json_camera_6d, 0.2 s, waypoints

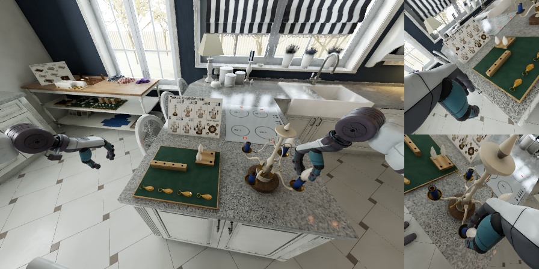R 425 159 550, 7 96 25, -17 -24 96, 26, tips 21 35 153, 31 80 155, 6 83 155. L -462 124 632, 0 77 64, -47 56 -69, 40, tips 22 -28 153, 30 -89 155, 6 -88 155. Base. Head 13 40. Camera 696, 0 -77 -64
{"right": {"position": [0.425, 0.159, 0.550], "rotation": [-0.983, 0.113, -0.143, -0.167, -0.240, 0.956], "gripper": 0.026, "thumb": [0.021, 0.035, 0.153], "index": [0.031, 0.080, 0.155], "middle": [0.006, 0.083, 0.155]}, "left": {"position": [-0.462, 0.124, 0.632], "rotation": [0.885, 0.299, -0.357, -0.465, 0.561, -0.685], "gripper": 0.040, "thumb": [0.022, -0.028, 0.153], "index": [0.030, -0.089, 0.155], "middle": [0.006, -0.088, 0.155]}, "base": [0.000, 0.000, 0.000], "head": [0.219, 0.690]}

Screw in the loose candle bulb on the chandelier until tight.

{"right": {"position": [0.427, 0.160, 0.549], "rotation": [-0.954, -0.189, 0.234, 0.275, -0.231, 0.933], "gripper": 0.012, "thumb": [0.024, 0.052, 0.148], "index": [0.030, 0.069, 0.152], "middle": [0.006, 0.076, 0.152]}, "left": {"position": [-0.462, 0.124, 0.632], "rotation": [0.886, 0.296, -0.357, -0.464, 0.560, -0.686], "gripper": 0.040, "thumb": [0.022, -0.028, 0.153], "index": [0.030, -0.089, 0.155], "middle": [0.006, -0.088, 0.155]}, "base": [0.000, 0.000, 0.000], "head": [0.217, 0.690]}
